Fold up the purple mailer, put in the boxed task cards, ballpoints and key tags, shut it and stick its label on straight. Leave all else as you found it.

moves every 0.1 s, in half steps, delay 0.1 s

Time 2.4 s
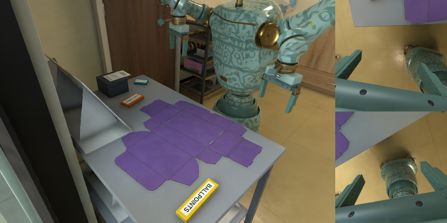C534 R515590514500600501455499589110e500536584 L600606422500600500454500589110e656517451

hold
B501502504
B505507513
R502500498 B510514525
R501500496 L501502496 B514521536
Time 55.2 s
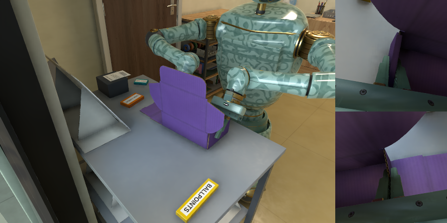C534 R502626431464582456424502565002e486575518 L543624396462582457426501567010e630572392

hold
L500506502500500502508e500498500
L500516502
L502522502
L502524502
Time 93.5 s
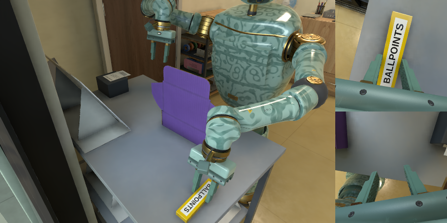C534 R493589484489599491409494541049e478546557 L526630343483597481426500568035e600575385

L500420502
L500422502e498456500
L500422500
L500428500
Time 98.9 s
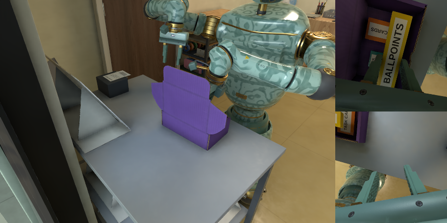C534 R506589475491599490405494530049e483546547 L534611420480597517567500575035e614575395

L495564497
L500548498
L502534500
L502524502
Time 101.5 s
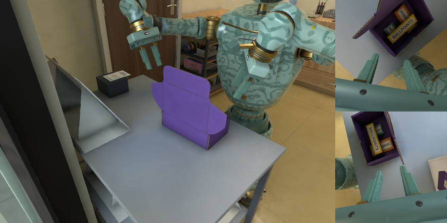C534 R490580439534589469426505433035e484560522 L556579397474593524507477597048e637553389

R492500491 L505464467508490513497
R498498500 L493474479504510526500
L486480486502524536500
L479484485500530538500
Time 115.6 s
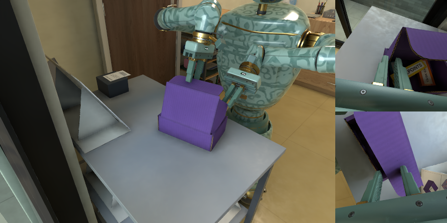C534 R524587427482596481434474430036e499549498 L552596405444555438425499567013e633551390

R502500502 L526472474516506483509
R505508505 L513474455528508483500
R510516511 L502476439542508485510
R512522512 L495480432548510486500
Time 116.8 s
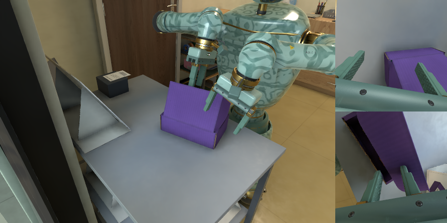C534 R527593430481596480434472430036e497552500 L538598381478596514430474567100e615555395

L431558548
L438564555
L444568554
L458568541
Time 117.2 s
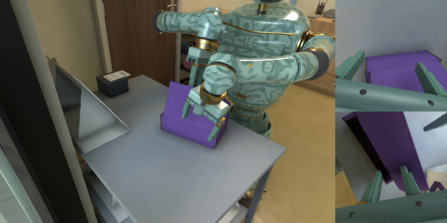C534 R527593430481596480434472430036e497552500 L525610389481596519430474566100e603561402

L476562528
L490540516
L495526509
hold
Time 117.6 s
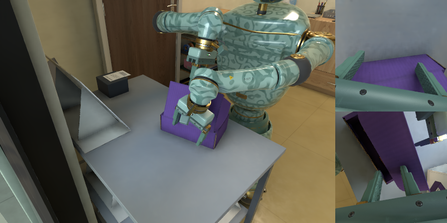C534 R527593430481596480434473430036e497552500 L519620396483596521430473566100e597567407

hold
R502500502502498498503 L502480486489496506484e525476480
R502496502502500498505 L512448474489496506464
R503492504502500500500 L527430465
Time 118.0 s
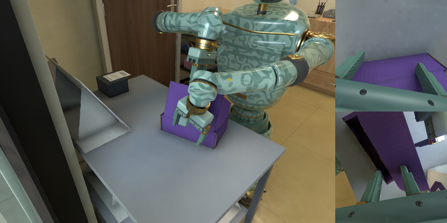C534 R527593430482596480434473430039e497552500 L519620396484596522430473566100e597566406

R503492504502500500503 L537432466494500503484
R501492504 L545440466495500505500
R501490504 L552446469493500507493
R503490504 L558450472491500508500
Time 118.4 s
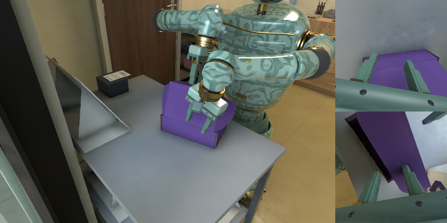C534 R528591431482597481434474430044e497550500 L527606388480597517430474566054e607558399

R503490504500500500504 L563452474489500508493
R503490504 L563454476489502508500
R501486506 L563454478491502508495
R500464514 L563456486487506510500
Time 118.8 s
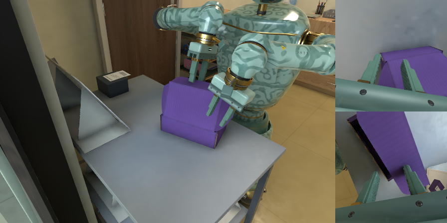C534 R528588432482597481434474430048e497548501 L542594382473596509432475569035e629552391

R496442523498502500496 L561458498482510511500
R481442531491508497500 L555462517473518510500
R463452536483516493495 L549466531465524512500e575484498
R447466537474524490500 L545470539461526512500
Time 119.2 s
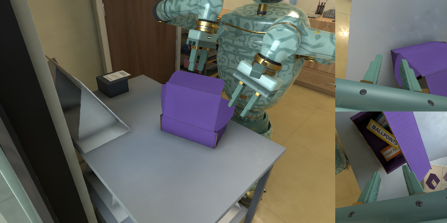C534 R526579436482596478432472432044e496542506 L554586382466594498440480577035e642550389

R441478536468528489496e452530583 L540476546461526512500
R440492530465530485500e456546580 L527486556461524512500
R441506522467530483500e462556577 L515498567463522512500
R445522509468526477500 L501508571466518514500
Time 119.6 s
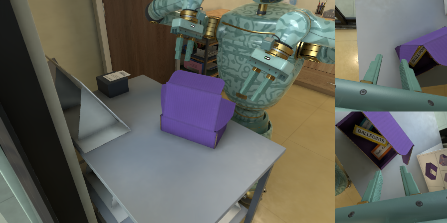C534 R512574444485589457415466459035e484550528 L563581394453585475459504591035e657548389

R452536493469522471500 L494512566472512513500
R455546485469520469500 L494510539485506506500
R459544486471518472500 L498504512
R478526491483510482500
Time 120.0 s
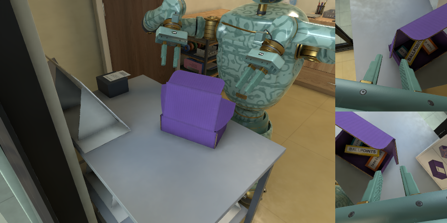C534 R501582442495579439404479481035e480567540 L562583405445576465465517592035e655548389

hold
hold
R500500502
hold
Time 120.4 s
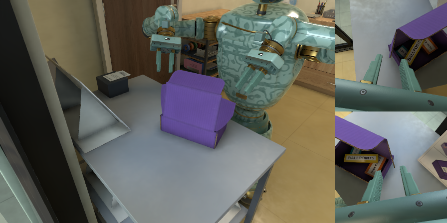C534 R500584442497576435403483485035e480569541 L562583404445576465465517592035e655548389

hold
R502498500 L500500500
hold
hold
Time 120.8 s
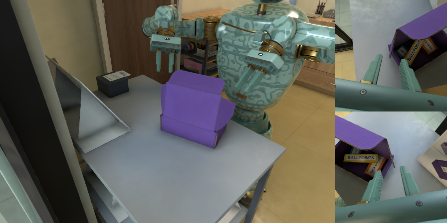C534 R500584442497576435403483485035e480569541 L562583404445576465465516592035e655548389

hold
R500528472502498500494 L476530490502496500493
R499558443504496497490 L454558477504490499490
R495560444504496497500 L453560475504490499500
R498542460502496500488 L467544485504492499488
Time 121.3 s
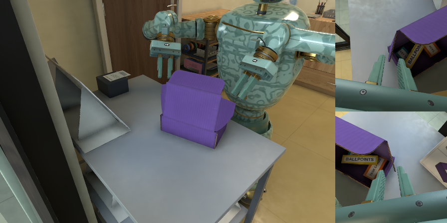C534 R499591436499577436403484483025e481572536 L557590402447577465462515591025e650551388

R503518481 L485520494
R501504496500500500487 L496504499500500500487
hold
R502500502500502500500 L500498502500498502500
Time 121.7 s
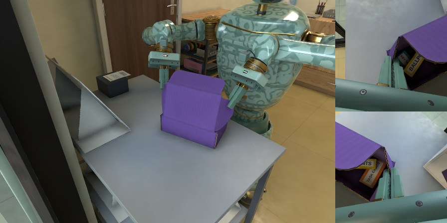C534 R499596430500578437403485481002e482575531 L552596399448578464459514590002e645554388

R505500503498518498500 L496498501501486504500
R509500505497532496500 L490498502503476506500
R509500505497538494500 L488500502503472506500
R509500505497538494500 L488500502503472508500
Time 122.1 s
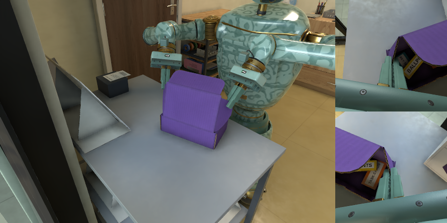C534 R500597430494577436401488494002e482574531 L551596399450577460450511586002e642553388

R509500505497538494500 L488500500505472507500
R509500503497540494500 L486498500505472507500
R508500501495540495500 L486498500505472507500
R508500501495540495500 L488500500505472507500
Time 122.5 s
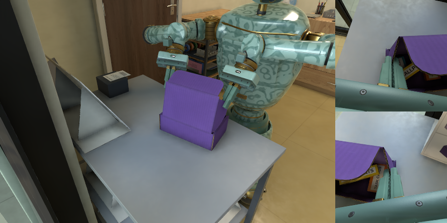C534 R502597431479576438403493524002e482572527 L547596399455575452432505573002e634550390

R508500501495540495500 L488500502503474508500
R508500501495540493500 L490502502500476510500
R509500503493538495500 L494508503492484515500
R511504504489536498500 L501512506485492519500
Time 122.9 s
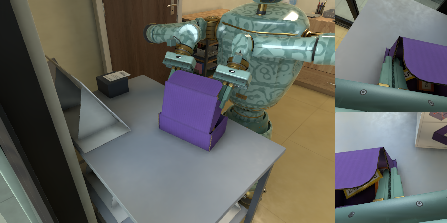C534 R505597431462574444417499555002e485568519 L544596400461573444418499557002e626547393

R514510512484530503500 L505516505479500522500
R513516518479524509500 L505520503477506522500
R513522520476518516500 L507522503477506520500
R513526520475512520500 L509524505479502520500
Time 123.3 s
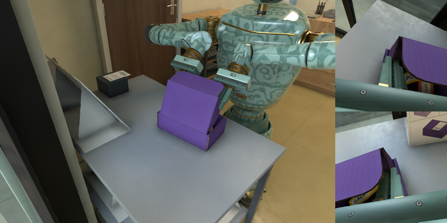C534 R507599433448563443428503569002e486568516 L544599402451559436419496558002e625550392

R511528520471508523500 L511524506481500519500
R509526517471504523500 L513522508483498519500
R504514510480502517500 L511514504492498511500
L506506501
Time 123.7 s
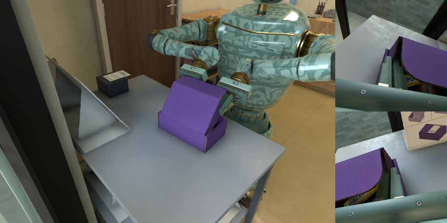C534 R511604436437542435430506571002e487576514 L546603403442538428421495561002e622558392

hold
R496500503
R496500503496502503514
R494500503499498504500
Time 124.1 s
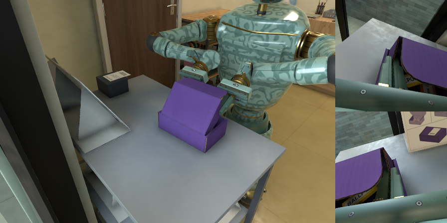C534 R511605437436539434430506571004e487578514 L546604403441535427421494561002e622559392

R497498507505492505500
R506482525512492500500
R515468546518494489494e488460526
R503460544533494479500 Le504508497
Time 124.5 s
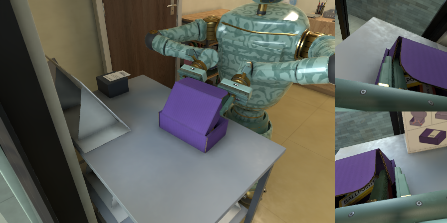C534 R511603439438541433427502568016e485575517 L546604403442537427420494560002e622559392

R485456535545490475500
R484458529549478488500
R491458522545464505508
R497456519545458513500
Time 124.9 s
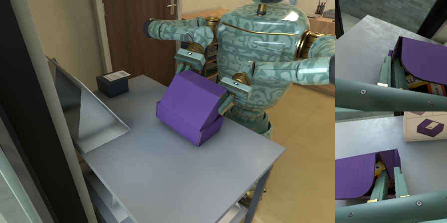C534 R511596445454567442418493557013e483563525 L545603406437537431424492565004e623560391

R505456515547456515505
R513462504545456513500
R514464498544454511505
R517470489542452511500
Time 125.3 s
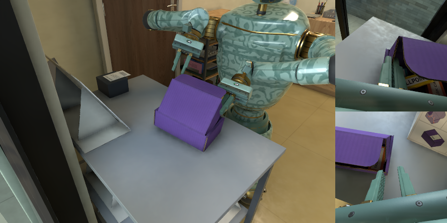C534 R512587448465581454407471521026e484554526 L546603403442537428421493560002e622560391

R521478480538450510500e519482454 L502504500
R527490463534448509500e521500442
R530502449530444507504e527510431
R531510440529442505500e533518426
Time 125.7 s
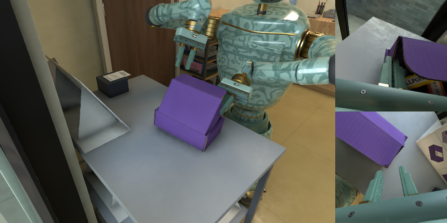C534 R516582443473591468410464474031e488550516 L546603403442537427421493560002e622560392

R531512442527444504500e537518427
R529524451523454504500e533524440
R521534464517468503500e525530455
R509540480507482503500
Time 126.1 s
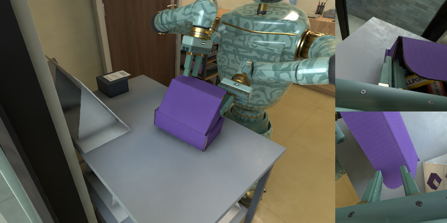C534 R523585431482596479431472434035e495554500 L546603403442537427421493560002e622560392

R503538493
R502522500
R502510500500502498503
R502506500500500498503
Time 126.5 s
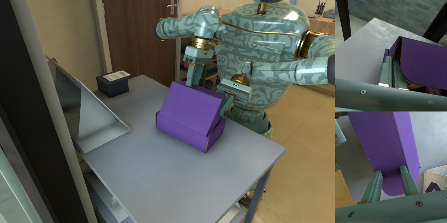C534 R524592429482596480437473427035e497559498 L546604403443536426420495559002e622560392

hold
hold
hold
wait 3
L503502504502510498500
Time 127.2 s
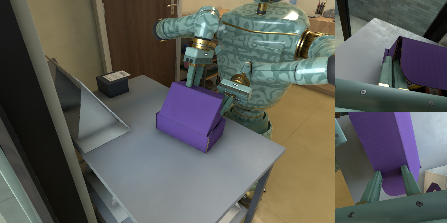C534 R524592429482596480437474427038e496560498 L546604403443536426420495559002e622560392

L505502503499516494500
L506502501497516492500
L506502501497516492500
L506502501494518491500
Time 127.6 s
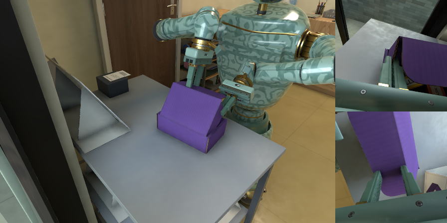C534 R525593429483597480437474427038e497560498 L547604402438536430426502567002e626558391

L504502501494516491500
L504502501
hold
R498500500
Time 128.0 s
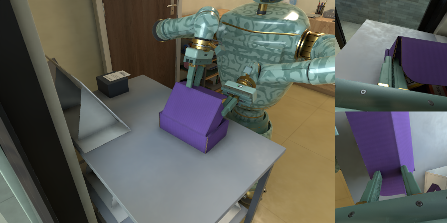C534 R525593429483597480436474427038e497560498 L548604402435537433430505571002e629557390

hold
L500498500500500500500
hold
hold
hold
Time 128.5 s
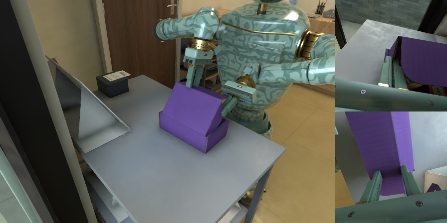C534 R524593429483597480436474427038e496560498 L547604401436537433429505570002e629557390

L502500502498502498514
hold
hold
L500498502500500500500
